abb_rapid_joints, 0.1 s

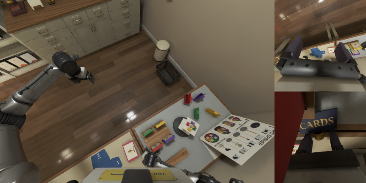R joints -19 23 -66 88 3 -56 113, -14 -68 23, -15 15 -98, -72 -69 0, 50. L joints 52 55 -56 106 70 -97 43, 494 325 443, 0 0 -100, 0 -100 0, 94. Torso joints 672. Base. Camera 215 0 985, 35 0 -94, 0 -100 0
T_ROB_R: MoveAbsJ [-18.8,22.6,-66.4,88.3,2.9,-55.7,112.5], vmax, fine, tool0;
T_ROB_R: g_MoveTo 49.8;
T_ROB_L: MoveAbsJ [51.8,54.8,-55.8,105.6,70.2,-96.9,43.2], vmax, fine, tool0;
T_ROB_L: g_MoveTo 94.0;
Set_torso [672.1];
Set_base [0.0,0.0,0.0];

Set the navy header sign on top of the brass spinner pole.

T_ROB_R: MoveAbsJ [-18.7,22.6,-66.4,88.4,3.0,-55.9,112.4], vmax, fine, tool0;
T_ROB_R: g_MoveTo 9.8;
Set_base [-0.1,0.2,0.0];
